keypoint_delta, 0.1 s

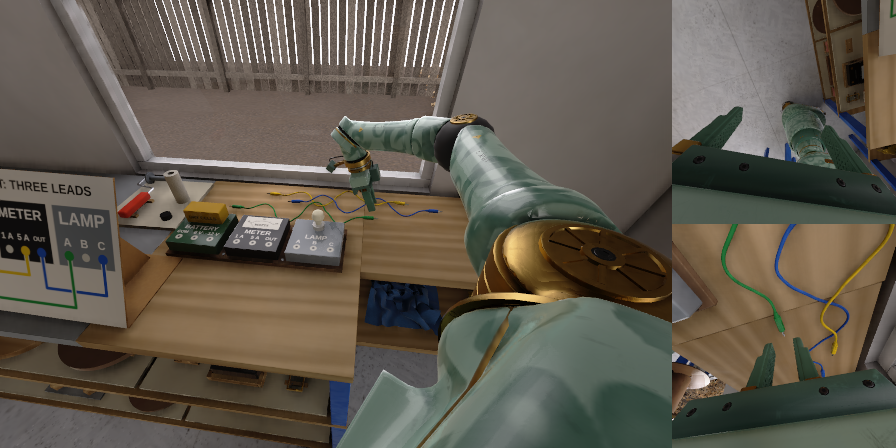R 104 452 613, 34 94 -6, 20 0 98, 27. L -485 163 -97, 0 100 0, 62 0 79, 110. Base. Head -52 41. Camera 511, 0 65 76, 100 0 0

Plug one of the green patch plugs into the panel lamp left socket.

R495515498502500502499501502 L500500500 B500500500
